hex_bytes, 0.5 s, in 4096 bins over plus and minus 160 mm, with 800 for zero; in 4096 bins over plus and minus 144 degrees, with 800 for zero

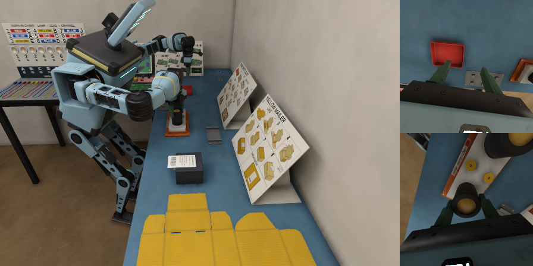R -118 591 1097, 0 100 0, 68 0 74, 57. L -73 533 1552, 1 100 0, -6 0 -100, 69. Base. Camera 700, 0 55 84, 100 -1 0

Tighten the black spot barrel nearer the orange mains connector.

8087FA8008008018005EA8008008008008008005E9800800800
